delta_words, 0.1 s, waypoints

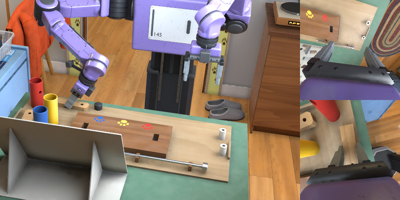R -236 1037 1643, -48 87 12, 24 0 97, 39. L 224 779 1426, 0 100 0, 99 0 -13, 94. Base. Camera 1066, 4 52 85, 100 -7 0

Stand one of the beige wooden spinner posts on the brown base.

R up 9 tipaway 0 close 10 L right 0 B500500500
